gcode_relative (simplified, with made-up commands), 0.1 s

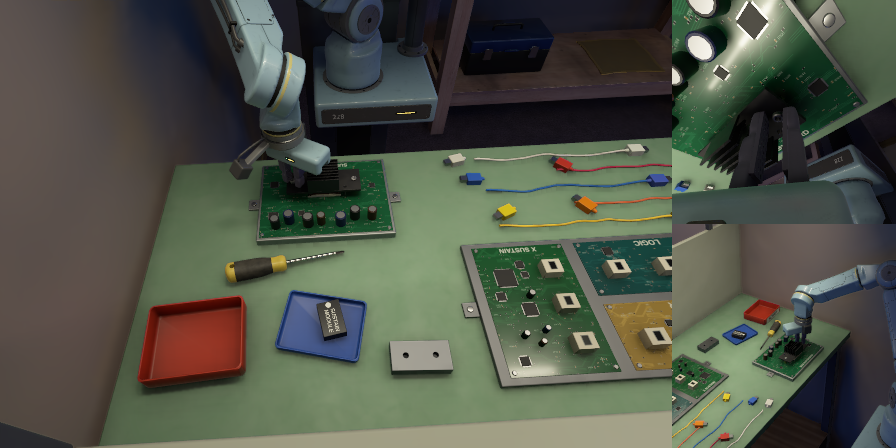R 543 -152 53, 0 -1 -100, -54 -84 1, 15. Camera 1055 -79 570, -61 1 -79, 5 100 -3

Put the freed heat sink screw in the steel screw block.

G91 G1 X-1.3 Y-0.9 Z-0.2 A0.0 B0.0 C-4.0 S24.1
